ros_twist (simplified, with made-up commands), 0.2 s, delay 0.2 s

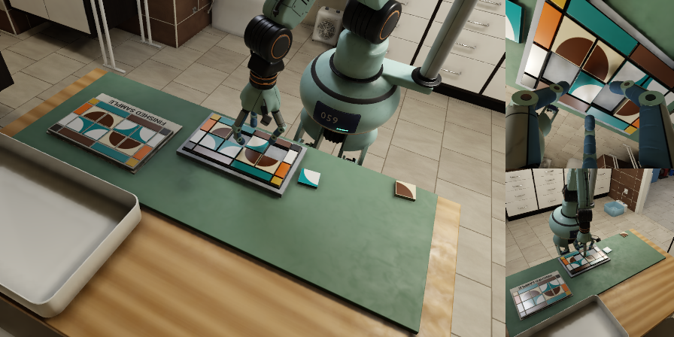R 378 -145 914, 1 0 -100, 2 -100 0, 69, tips 0 -43 146, 37 21 146, -36 21 146. Base. Camera 1034 91 1516, -65 -23 -72, -42 90 9

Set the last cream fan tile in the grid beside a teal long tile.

twist: {linear: {x: -0.001, y: 0.030, z: 0.001}, angular: {x: 0.00, y: 0.00, z: 0.00}}
gripper: {position: 0.069}
thumb: {thumb_x: 0.000, thumb_y: 0.000, thumb_z: 0.000}
index: {index_x: 0.000, index_y: 0.000, index_z: 0.000}
middle: {middle_x: 0.000, middle_y: 0.000, middle_z: 0.000}
cmd_vel: {linear: {x: 0.000, y: 0.000}, angular: {z: 0.00}}
